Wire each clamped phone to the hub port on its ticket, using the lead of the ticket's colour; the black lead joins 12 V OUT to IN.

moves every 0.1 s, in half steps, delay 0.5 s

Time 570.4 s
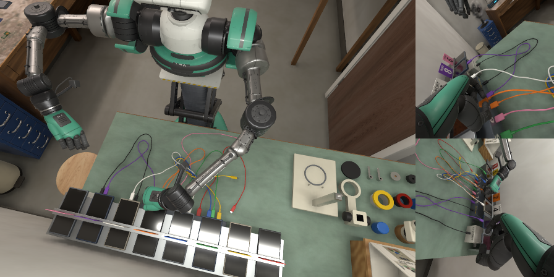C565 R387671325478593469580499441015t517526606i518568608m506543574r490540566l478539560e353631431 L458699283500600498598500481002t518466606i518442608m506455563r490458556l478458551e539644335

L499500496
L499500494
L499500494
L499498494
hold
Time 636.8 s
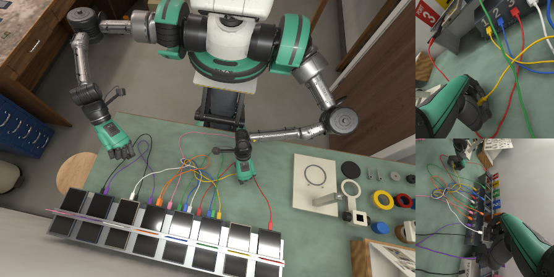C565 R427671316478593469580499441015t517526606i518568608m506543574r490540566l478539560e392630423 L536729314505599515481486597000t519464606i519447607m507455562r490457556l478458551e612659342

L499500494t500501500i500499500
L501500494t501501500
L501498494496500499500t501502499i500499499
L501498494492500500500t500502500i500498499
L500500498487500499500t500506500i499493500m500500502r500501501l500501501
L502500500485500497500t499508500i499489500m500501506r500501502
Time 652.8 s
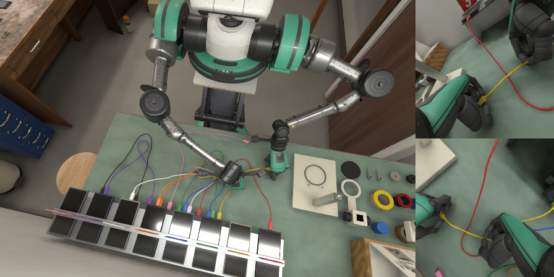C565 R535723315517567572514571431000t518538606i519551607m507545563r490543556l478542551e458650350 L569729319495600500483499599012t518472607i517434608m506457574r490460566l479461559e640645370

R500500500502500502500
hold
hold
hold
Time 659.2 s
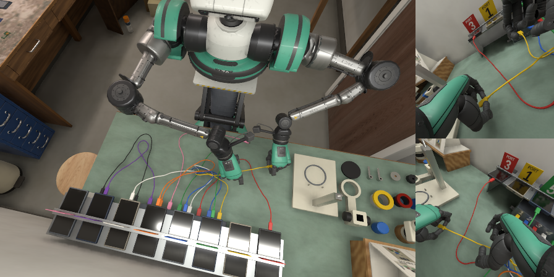C565 R532704313533590528519523404021t517522606i517572608m506544574r490540566l479539559e433648357 L568721318494599485494514599001t520465606i519444608m506455562r490457556l478458551e643642376

R426466506495484513500t500501500i500499500m501500500r500500501l500500501 L481454478501538496500
R411468507491482516500t500503499i500496499m500500499r500500499l500500499e445466537 L478454474503548493500
R404472509490478519500t500499501i500502501m500500501r500500501l500500501e442466544 L474454473503554493500t500489495
R401474507488476519500e447472547 L469458470500558492500
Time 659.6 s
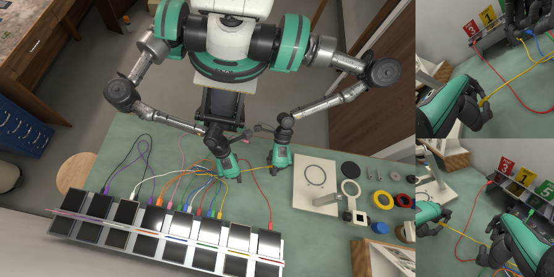C565 R528698313531591528519522404017t517525606i517569608m506544574r490540566l479539559e430646358 L567716316493599486499514599001t520465606i519444608m506455562r490457556l478458551e643640377

R403476507488474521500m500500501r500500501 L466462469500560492500
R405476507486474521500 L464468467500562492500
R408476508484474520500 L464472467498562492500
R408476508484472520500 L462478465496562493500e479512449
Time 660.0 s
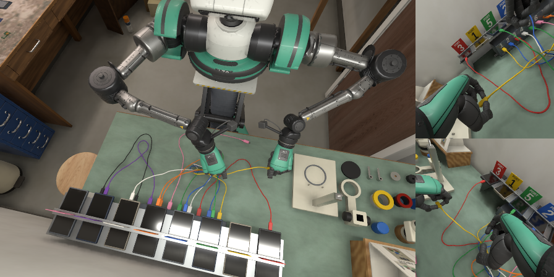C565 R511691314519595525529519406012t517528605i518565607m506544573r490540565l478539559e420639364 L563707311494599490529511595001t520465606i519444608m506455562r490457556l478458551e644636379

R408476508482472518500 L463482463496562493500e471510441
R406476509481472516500 L462486459496562493500
R406476509481474516500 L462490459495562495500
R403476507479474517500 L459492456493560495500
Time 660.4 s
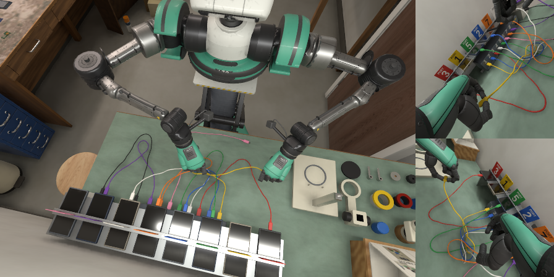C565 R489686315500599516544515411014t517527606i518567607m506544574r490540566l478539559e409635375 L555699304497600493568508573001t520466606i519444608m506455562r490457556l478458551e643637374

R404476509479474515500 L461496455493558495500
R406476509482476510500 L461498453493554495500
R411478507483478508500 L461502453493546495500
R420482508485482507500 L463506453495534497500
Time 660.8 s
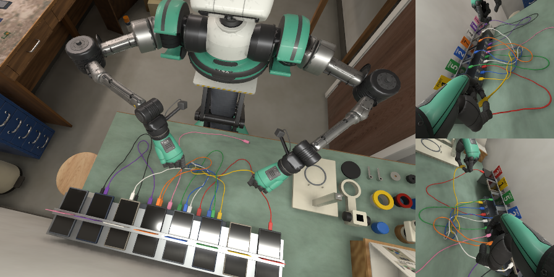C565 R468681316486599501560509420014t517527606i518567607m506544574r490540566l478539559e399633390 L547695295498600491593505535001t520465606i519444608m506455562r490457556l478458551e636640361

R428482508487486507500 L467514452496524499500
R440484505491490504500 L473518453
R451488503495492503500 L482520457
R466490501497494503500 L490516465
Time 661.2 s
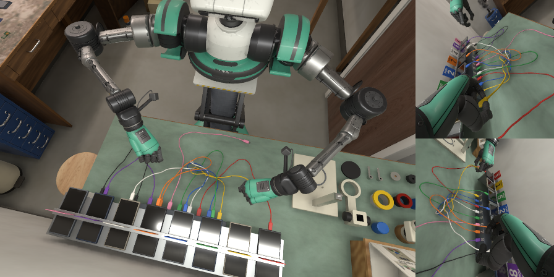C565 R450676317479597484571504430014t517527606i518567607m506544574r490540566l478539559e393633408 L540695286498599488600502499001t520465606i519444608m506455562r490457556l478458551e624645347

R476494503 L495510477e477500487
R488498503 L497504488e488496492
R496498501500500500500 Lt500490496e497494497
hold
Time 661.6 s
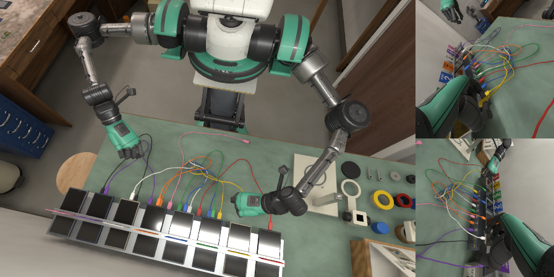C565 R433672317478593472579500439014t517527606i518567607m506544574r490540566l478539559e392633420 L532698275497599486598501480001t519465606i519444608m506455562r490457556l478458551e611648338

hold
hold
L501500494506508501500
L499502486510514500500
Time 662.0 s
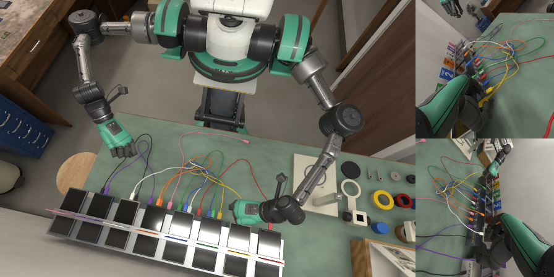C565 R429671318478593470580500440014t517527606i518567607m506544574r490540566l478539559e392633423 L531700270497599486598500480001t519466606i519444608m506455562r490457556l478458551e606648335

L496502482508512500500
L497500486506508501500
R500500502 L500498492
L502498498
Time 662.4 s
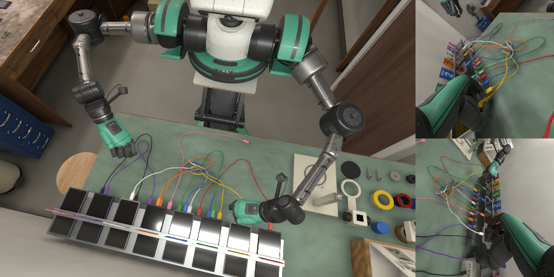C565 R429671318478593470580500440014t517527606i518567607m506544574r490540566l478539559e392633423 L531700270497599486598500480001t519466606i519444608m506455562r490457556l478458551e606648335

hold
hold
hold
L500500500500496500500
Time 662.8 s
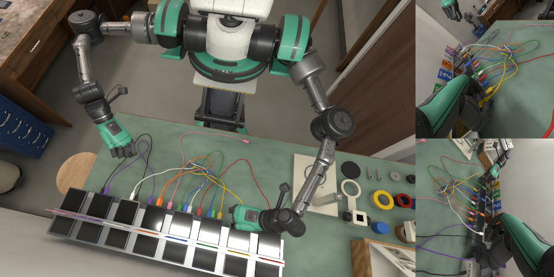C565 R429671318478593470580500440014t517527606i518567607m506544574r490540566l478539559e392633423 L531700267495600492596502472001t519466606i519444608m506455562r490457556l478458551e598648332

L500500500502492500500
L500500498
L499498496
L497498495
hold
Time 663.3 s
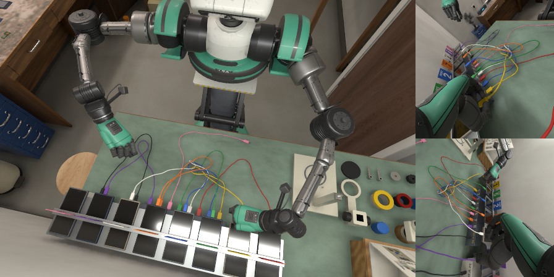C565 R429671318478593470580500440014t517527606i518567607m506544574r490540566l478539559e392633423 L531700267495600493596502472001t519466606i519444608m506455562r490457556l478458551e598648331

L499500496
hold
hold
L502498498504502499500
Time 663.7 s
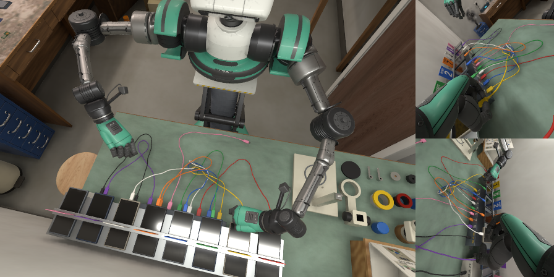C565 R429671318478593470580500440014t517527606i518567607m506544574r490540566l478539559e392633423 L531700267496600493597503476001t519466606i519444608m506455562r490457556l478458551e598648331

L502498498506506499500
L500498498506506499500
hold
L500498498
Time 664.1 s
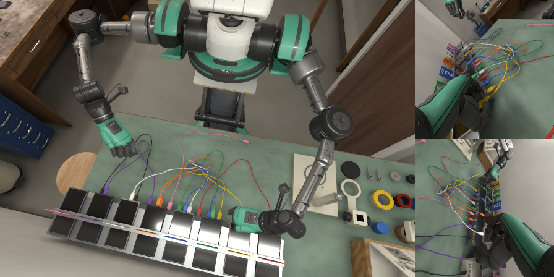C565 R429671318478593470580500440014t517527606i518567607m506544574r490540566l478539559e392633423 L531700266496600493597503476001t519466606i519444608m506455562r490457556l478458551e597648331

L499500496
L499500494
hold
hold
